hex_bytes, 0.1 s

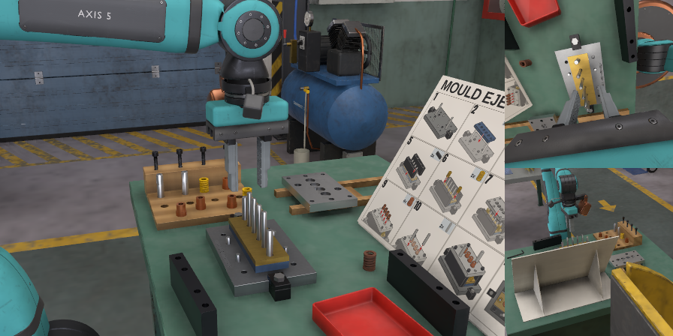R -9 288 752, 0 100 0, -94 0 -33, 35. Camera 431, 0 34 94, 100 1 0

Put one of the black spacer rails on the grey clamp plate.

89B8C282E8067FB7EBAEB
